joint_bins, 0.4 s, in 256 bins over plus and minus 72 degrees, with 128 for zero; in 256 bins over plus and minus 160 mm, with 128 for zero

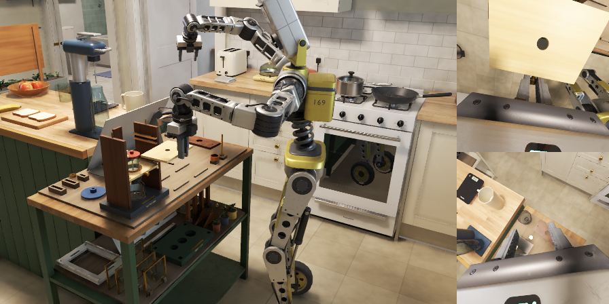R joints 128 15 -115 65 -86 103 101, 558 -206 451, 25 -51 -82, -90 -44 0, 60. L joints 68 86 -58 101 91 -99 -2, 373 462 250, 2 -2 -100, -29 -96 1, 13. Torso joints 478. Base. Camera -42 1710 804, 19 -90 -38, -98 -21 1

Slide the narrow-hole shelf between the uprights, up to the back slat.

128 128 128 128 128 128 128 140 130 120 129 115 123 125 116 0 128 128 128 128
